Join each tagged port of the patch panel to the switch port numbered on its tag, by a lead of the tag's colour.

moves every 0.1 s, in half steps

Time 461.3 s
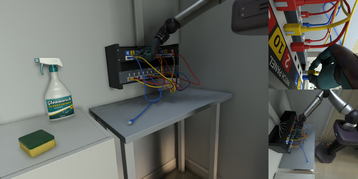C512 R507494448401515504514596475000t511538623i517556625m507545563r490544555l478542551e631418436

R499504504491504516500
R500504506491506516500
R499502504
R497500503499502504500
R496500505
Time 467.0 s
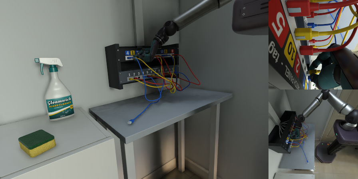C512 R505495451401512505510596474000t507540622i517556626m507545563r490544555l478542551e631423437

R498498499t501496501i499503500
R500498494t502494501i499504500
Rt506492502i499505500m500498503r500498504l500498504
R504498493t507493502m500499504r500496505l500499503
Rt505496501m500499507r500498506l501498506
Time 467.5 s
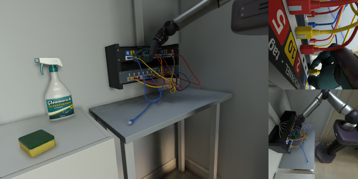C512 R505494451401512505510596474006t511532624i516562626m507544565r490541558l478540553e631422437

R503500497t503499501m500500504r500499505
Rt503499500r500499505l500500503
Rt504499500m500500502r500499506l500500502
Rr500500507l500500502
Rm500500502r500501506
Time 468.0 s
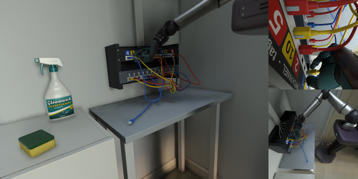C512 R505494451401512505510596474008t513531624i516563626m507544570r490539565l478540558e631422437

Rt505500501m499500502r499502505
Rm499500502r499502502
R503500497502500501500m500500502
R502500491509502505500t505500500m500500502r500502500
R506502484516502512500t505500500r500501501
